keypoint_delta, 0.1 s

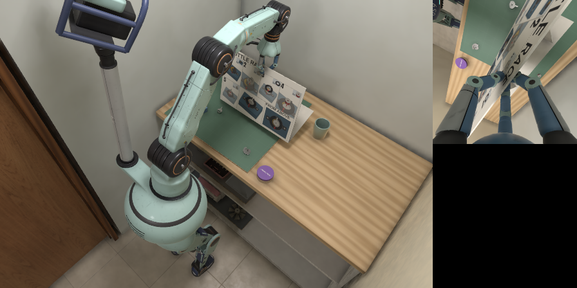R 198 954 1074, -8 99 -9, 69 12 71, 0, tips 0 -9 147, 6 5 146, -6 5 146. Base. Camera 1281, 0 81 59, 100 0 0

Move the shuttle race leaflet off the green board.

R535497453497498495504500501t500513493i485490489m514490489 B500500500
